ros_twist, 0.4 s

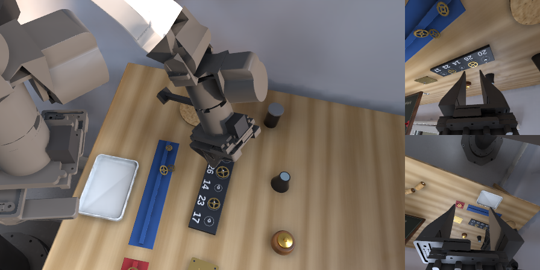R 324 -65 223, 3 1 -100, -6 100 1, 75. L 599 85 52, 40 -31 -86, 63 78 1, 31. Camera 510 -250 633, 9 55 -83, 100 -3 9

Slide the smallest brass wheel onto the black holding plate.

right_twist: {linear: {x: 0.000, y: 0.000, z: 0.000}, angular: {x: 0.00, y: 0.00, z: 0.00}}
right_gripper: {position: 0.075}
left_twist: {linear: {x: -0.074, y: 0.035, z: 0.007}, angular: {x: -0.05, y: -0.03, z: -0.65}}
left_gripper: {position: 0.031}
